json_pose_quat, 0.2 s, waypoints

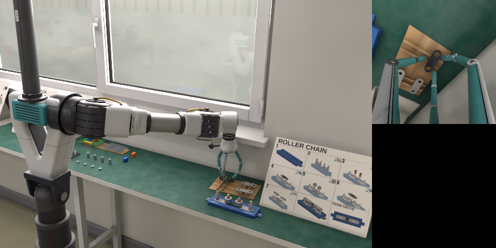R 676 -435 26, 4 0 -100, 100 4 4, 49, tips 0 -31 199, 27 15 199, -27 16 200. Base. Camera -847 -948 893, 84 41 -35, 44 -90 1
{"arm": {"position": [0.676, -0.435, 0.026], "rotation": [0.013, 0.694, 0.720, 0.014], "gripper": 0.049, "thumb": [0.000, -0.031, 0.199], "index": [0.027, 0.015, 0.199], "middle": [-0.027, 0.016, 0.200]}, "base": [0.000, 0.000, 0.000]}

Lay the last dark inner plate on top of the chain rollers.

{"arm": {"position": [0.676, -0.435, 0.020], "rotation": [0.014, 0.694, 0.720, 0.014], "middle": [-0.027, 0.016, 0.199]}}
